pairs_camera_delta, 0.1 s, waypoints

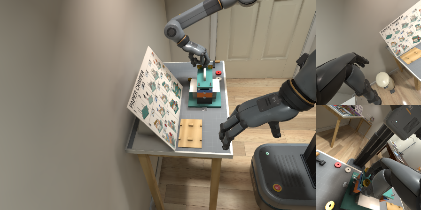R 206 -203 1124, 20 72 66, 91 10 -39, 31, tips 17 23 124, 26 70 124, 6 70 124, -13 40 67. L 220 69 537, 14 71 69, 99 -4 -16, 96, tips 17 13 122, 29 -106 123, 6 -107 125, -18 -107 121. Base. Camera 1609, -14 -71 -69

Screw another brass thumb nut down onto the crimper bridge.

R: position x=-1 y=+2 z=-1 rotation rx=+0.1 ry=-6.4 rz=-3.7 grip=-1 thumb thumb_x=-1 thumb_y=+0 thumb_z=+0 index index_x=+0 index_y=+1 index_z=+0 middle middle_x=+0 middle_y=+1 middle_z=+0 ring ring_x=+0 ring_y=+0 ring_z=+0 | L: position x=+1 y=+1 z=-1 rotation rx=+0.0 ry=+0.4 rz=+0.6 | base forward=+0 left=+0 turn_left=+0.0
